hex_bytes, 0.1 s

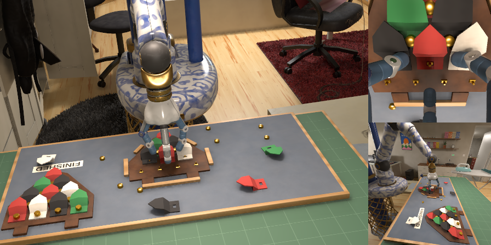R -97 658 1037, 1 100 -6, 92 -3 -39, 58, tips 0 -37 147, 33 19 147, -31 18 147. Base. Camera 707, -4 49 87, 100 8 0

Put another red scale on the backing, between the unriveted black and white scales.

7FC8037D78107FE7FE8AE8007F17F7800800800800800800800800800
